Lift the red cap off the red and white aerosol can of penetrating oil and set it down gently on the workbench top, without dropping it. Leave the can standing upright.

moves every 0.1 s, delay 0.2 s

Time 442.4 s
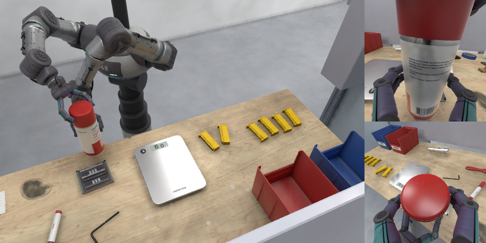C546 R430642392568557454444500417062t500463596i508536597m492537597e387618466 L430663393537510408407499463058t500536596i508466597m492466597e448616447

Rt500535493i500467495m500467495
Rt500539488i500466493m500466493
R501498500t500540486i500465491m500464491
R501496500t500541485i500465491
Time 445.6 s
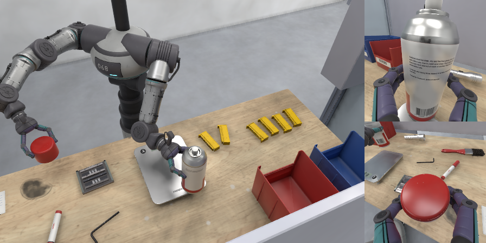C546 R401664377561558446434500425058t500465596i508535597m492535597e381640456 L508663360578510439438500421058t500536596i508466597m492466597e485621428

R496532499 L547511477500491500500
R497531499500501500500 L545514477500491500500
R498527500 L537515481
R499522500 L528516486
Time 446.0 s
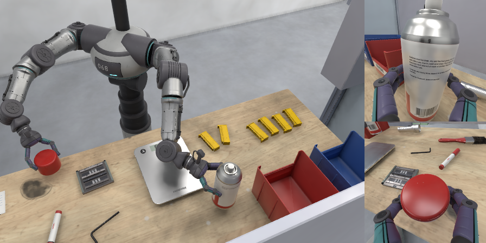C546 R399678376559558444431500427058t500465596i508535597m492535597e378645455 L530667351586510450450501413058t500536596i508466597m492466597e491634422

R500516500 L518515492499500500500
R500511500 L510513495
R500506501 L504509497
R500503501 L501506500
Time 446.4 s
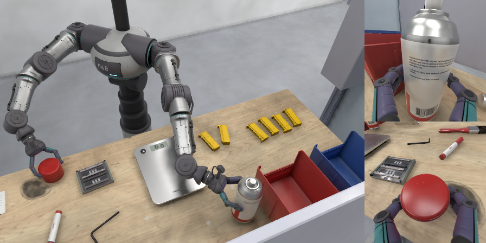C546 R399687376559558444431500428058t500465596i508535597m492535597e378651455 L541674345588509453453500412058t500536596i508466597m492466597e494653419

hold
hold
hold
Rt500522498i500481499m500481499 L500500500t500477498i500518499m500518499
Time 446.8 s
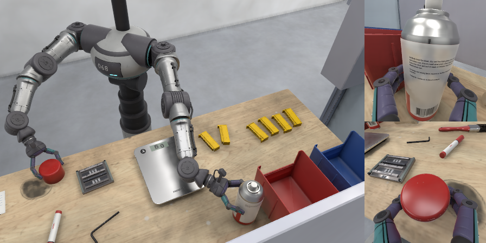C546 R399688376559558443431500428058t500465596i508535597m492535597e378652454 L542676345588509453453500412058t500536596i508466597m492466597e494660419

Rt500500501i500500501m500500501 Lt500501500i500500501m500500501
Rt500499500i500501500m500501500 Li500499500m500499500
hold
R500500500t500500499i500500499m500500499 Lt500499500i500500499m500500499
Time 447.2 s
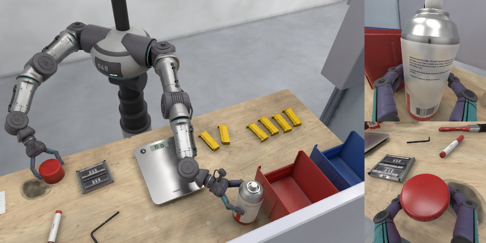C546 R399688376559558444431500428060t500464596i508535597m492536597e378652454 L542676345588509453453500412060t500537596i508465597m492465597e494661419

Ri500501500m500501500 Lt500501500i500499500m500499500
Rt500496500i500504500m500504500 Lt500505499i500496500m500496500
Rt500491500i500508500m500508500 Lt500509499i500492500m500492500
Rt500489500i500510500m500510500 Lt500509500i500490500m500490500
hold
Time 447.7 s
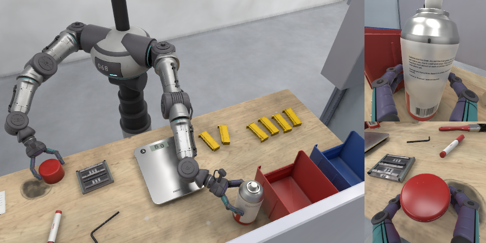C546 R399688376559558444431500428065t500462596i508538597m492539597e378652454 L542676345588509453453500412066t500540596i508462597m492462597e494661419

Rt500497500i500503500m500503500 Li500497500
R500498501 L498500500
R499491502m500499500 L491499504
R497483503 L484497509t500499500
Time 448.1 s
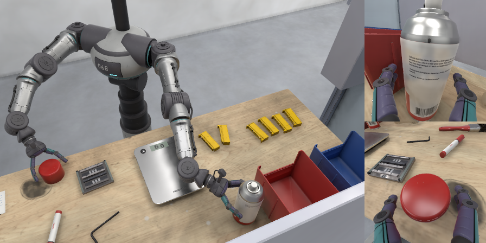C546 R399688376559558444431500428083t500451596i508548597m492549596e378652454 L542676345588509453453500412083t500549596i508452597m492452597e494661419

R494474506 L476492515
R490466510 L469486518
R487464514 L468477518
R484467516 L472471516
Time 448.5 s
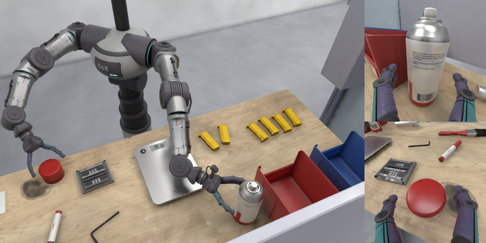C546 R398681377559558444431500428083t500452596i508548597m492547597e376646456 L535675348588509453453500412083t500548596i508453597m492452597e493648419

R488478512 L483479511
R495491505 L494492505
hold
hold
